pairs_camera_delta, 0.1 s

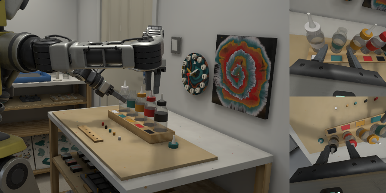R 28 -29 1266, -4 97 22, -47 -21 86, 53. L -104 7 1461, 75 52 40, 34 21 -92, 61. Base. Camera 448, 3 -98 -21

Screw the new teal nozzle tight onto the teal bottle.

R: position x=+35 y=+15 z=-37 rotation rx=+0.0 ry=-11.2 rz=-2.7 | L: position x=+0 y=+8 z=+1 rotation rx=+0.0 ry=+0.3 rz=+0.0 | base forward=+0 left=+0 turn_left=+0.0
